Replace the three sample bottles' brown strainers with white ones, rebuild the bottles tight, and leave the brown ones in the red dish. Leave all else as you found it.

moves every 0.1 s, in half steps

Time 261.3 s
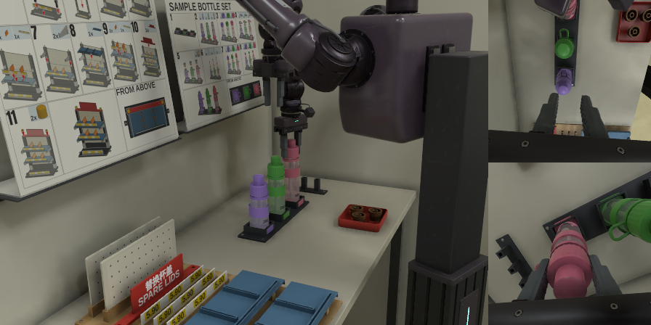C517 R535615654499600501419500441050e602513658 L519567615499600499586500450028e492479546

R503498497497602500500
R503498497497602500500
R501498496497604500500
R501498496497604500500e496524502
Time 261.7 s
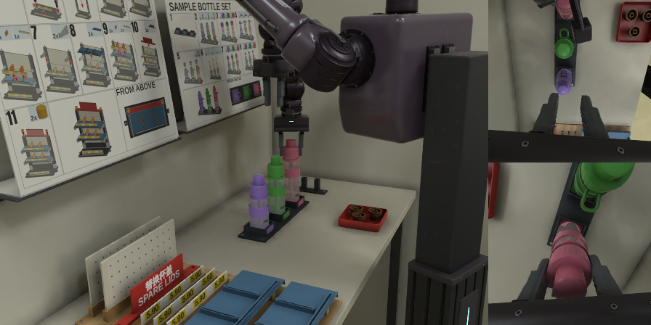C517 R535615654499600501400499505050e604518659 L519567615499600499586500450028e492479546

R501498496497602500500e491506497
R501498496497602500500e496504499
R501498496497602500500e496504499
R501498496497602500500e496504499
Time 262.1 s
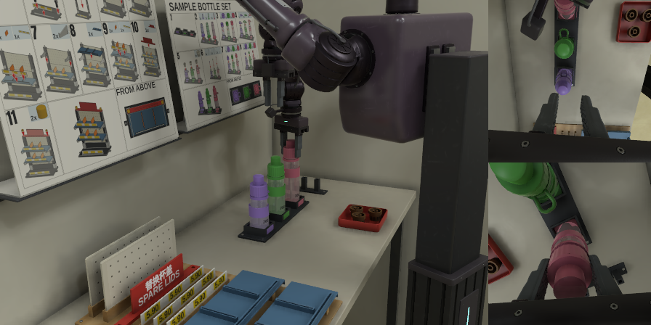C517 R535615654500600501433499574050e604519659 L519567615499600499586500450028e492479546

R501498496499604501500e494498497
R500498494499604501500e496502499
R501498496497604503500e496504499
R500498497497602503500e500502500
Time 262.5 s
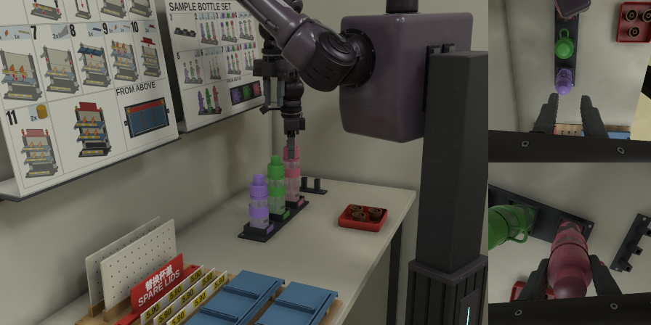C517 R535615654500600501515499599050e603519659 L519567615499600499586500450028e492479546

R500498497497602503500
R498498496497604503500
R498498496497598503500e503522503
R504500496499566501490
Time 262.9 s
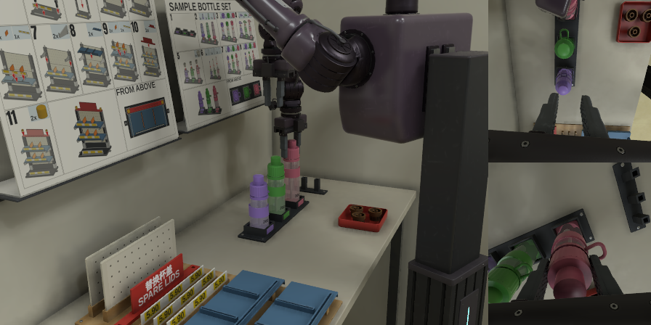C517 R534615654500600501577500564051e604522660 L519567615499600499586500450028e492479546

R503500494499528501490
R504500493497508500490
hold
hold
R503500494
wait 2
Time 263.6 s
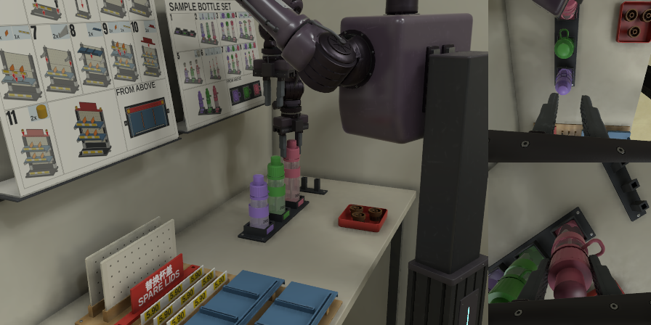C517 R535615654500600501583500556050e604522660 L519567615499600499586500450028e492479546

hold
R503500494497504500514
hold
hold
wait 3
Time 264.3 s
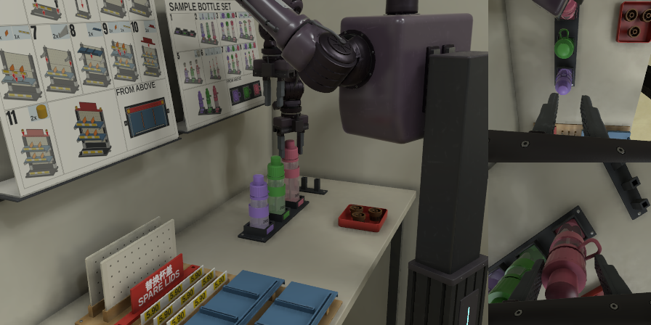C517 R535615654500600500584500555064e605523660 L519567614499600499586500450028e492480546

hold
hold
hold
hold
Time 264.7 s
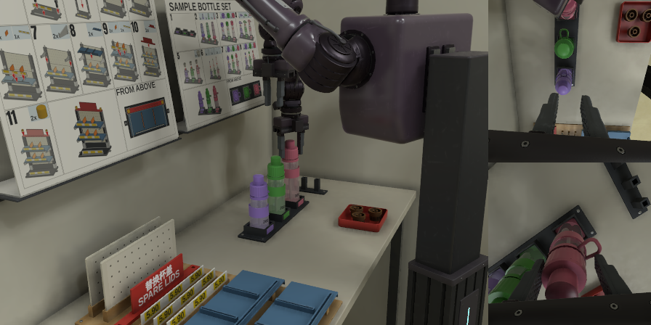C517 R535615654500600500584501554064e605523660 L519567615499600499586500450028e492480546

hold
hold
hold
hold
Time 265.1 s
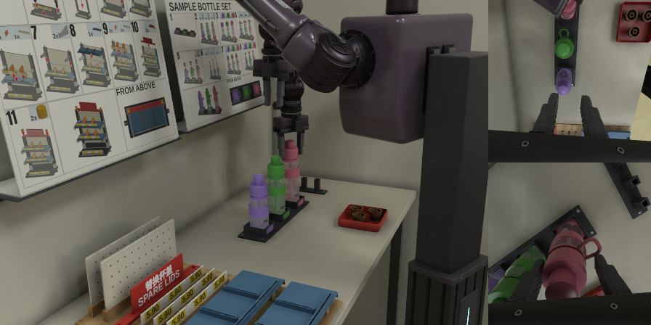C517 R535615654500600500584501554064e605523660 L519567614499600499586500450028e492480546

hold
R501474499e497476497
R501446499e501452496
R500432497501500501500e500442492
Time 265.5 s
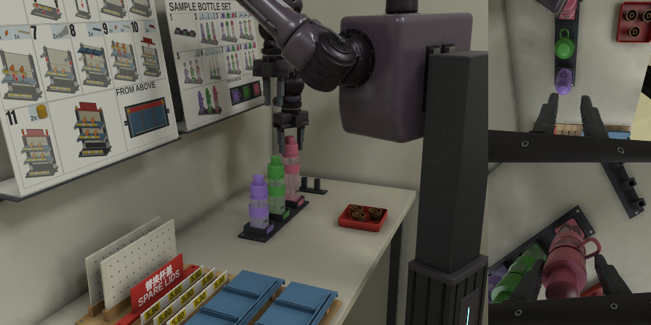C517 R535610654499600500584501554064e605517660 L519567615499600499586500450028e492479546

R503428494500498500500e501446490
R508424494500488500500e505444489
R512422490500478500500e511436486
R528430474500474500500e522430482
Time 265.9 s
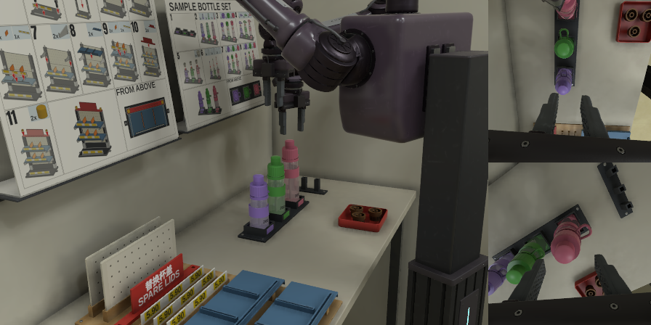C517 R536594653499600500579501562064e608504658 L519567614499600499586500450028e492479546

R540440458500474500500e531440485
R537452452501478499500e524462489
R524462454500484500500e513478493
R510480471499490499500
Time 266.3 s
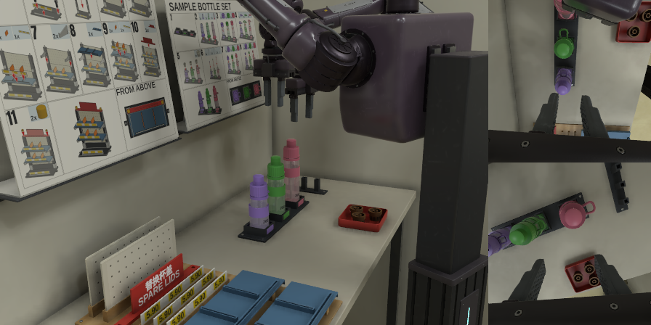C517 R543583643499600500567500574064e614494655 L520567614499600499586500450028e492479546

R503494491
R500500497
hold
hold
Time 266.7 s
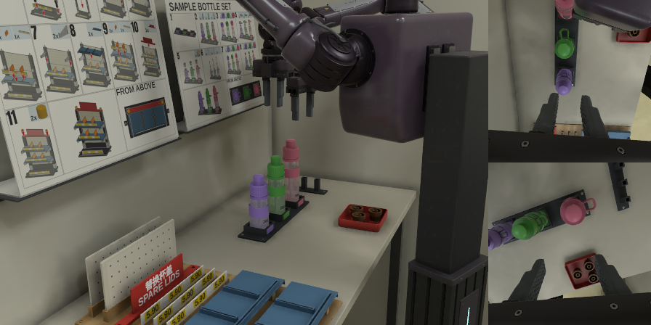C517 R543582643500600500566500575064e614493655 L519567615499600499586500450028e492479547

hold
R503498497
hold
hold
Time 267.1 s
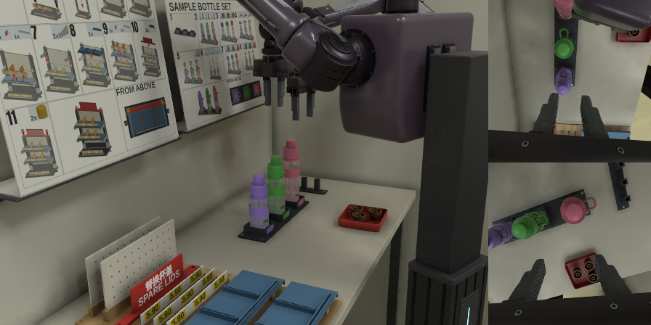C517 R543582642500600500566500575064e614493655 L519567614499600499586500450028e492479546

hold
hold
hold
hold
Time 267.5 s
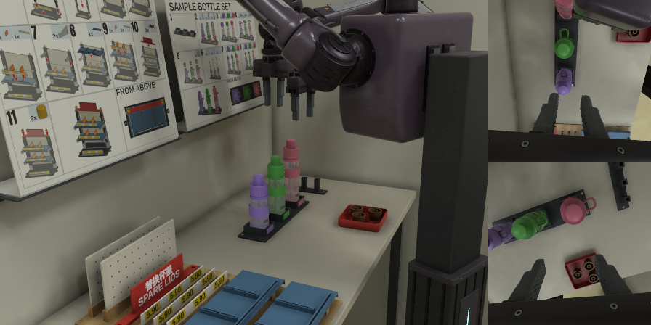C517 R543582642500600500566500575064e614493655 L519567615499600499586500450028e492479546

hold
hold
hold
hold
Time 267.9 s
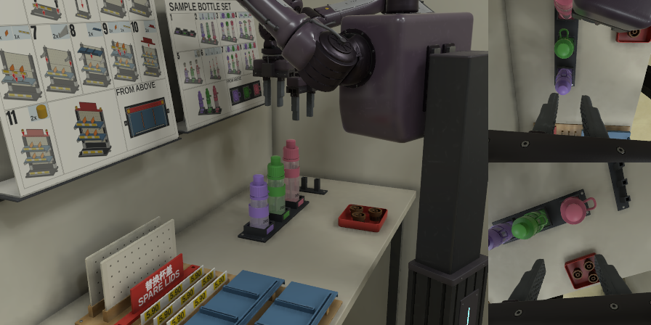C517 R543582642500600500566500575064e614493655 L519567614499600499586500450028e492479546

hold
hold
hold
hold
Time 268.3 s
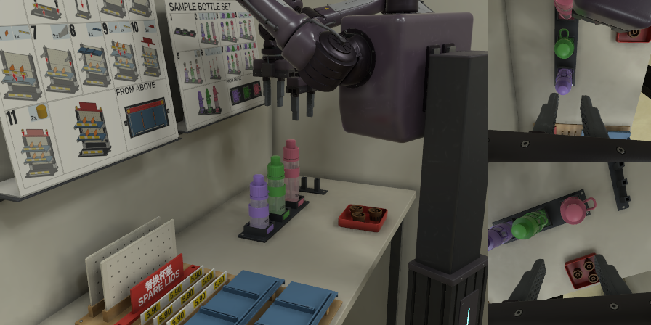C517 R543582642500600500566500575064e614493655 L519567615499600499586500450028e492479546

done
